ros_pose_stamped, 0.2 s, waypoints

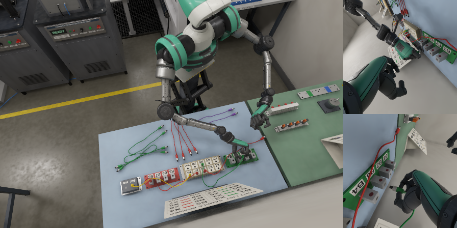R 640 -171 945, 80 -37 -47, 42 91 1, 3, tips 18 33 107, 19 58 109, 6 45 62, -10 43 55, -22 42 50. L 596 -10 1056, 89 -42 -17, 43 91 1, 15, tips 17 -26 106, 18 -67 107, 6 -43 74, -10 -40 66, -21 -39 60. Base. Camera 614 -645 2021, -39 27 -88, 62 78 -3
right_pose: {position: {x: 0.6404, y: -0.1712, z: 0.9449}, orientation: {x: 0.188, y: 0.836, z: -0.110, w: 0.504}}
right_gripper: {position: 0.0030}
right_thumb: {thumb_x: 0.0181, thumb_y: 0.0333, thumb_z: 0.1065}
right_index: {index_x: 0.0188, index_y: 0.0576, index_z: 0.1087}
right_middle: {middle_x: 0.0065, middle_y: 0.0450, middle_z: 0.0622}
right_ring: {ring_x: -0.0099, ring_y: 0.0433, ring_z: 0.0554}
right_little: {little_x: -0.0219, little_y: 0.0419, little_z: 0.0505}
left_pose: {position: {x: 0.5961, y: -0.0104, z: 1.0560}, orientation: {x: 0.169, y: 0.746, z: -0.137, w: 0.630}}
left_gripper: {position: 0.0145}
left_thumb: {thumb_x: 0.0175, thumb_y: -0.0259, thumb_z: 0.1065}
left_index: {index_x: 0.0175, index_y: -0.0674, index_z: 0.1073}
left_middle: {middle_x: 0.0062, middle_y: -0.0434, middle_z: 0.0744}
left_ring: {ring_x: -0.0097, ring_y: -0.0403, ring_z: 0.0664}
left_little: {little_x: -0.0212, little_y: -0.0390, little_z: 0.0597}
base: {forward: 0.0000, left: 0.0000, turn_left: 0.000}

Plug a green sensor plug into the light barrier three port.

right_pose: {position: {x: 0.6421, y: -0.1709, z: 0.9381}, orientation: {x: 0.192, y: 0.835, z: -0.103, w: 0.505}}
right_gripper: {position: 0.0000}
right_thumb: {thumb_x: 0.0192, thumb_y: 0.0399, thumb_z: 0.1041}
right_index: {index_x: 0.0200, index_y: 0.0502, index_z: 0.1045}
right_middle: {middle_x: 0.0065, middle_y: 0.0442, middle_z: 0.0629}
right_ring: {ring_x: -0.0101, ring_y: 0.0436, ring_z: 0.0553}
right_little: {little_x: -0.0212, little_y: 0.0410, little_z: 0.0510}
left_gripper: {position: 0.0149}
left_index: {index_x: 0.0172, index_y: -0.0682, index_z: 0.1074}
left_middle: {middle_x: 0.0061, middle_y: -0.0434, middle_z: 0.0749}
left_ring: {ring_x: -0.0097, ring_y: -0.0404, ring_z: 0.0665}
left_little: {little_x: -0.0210, little_y: -0.0392, little_z: 0.0600}
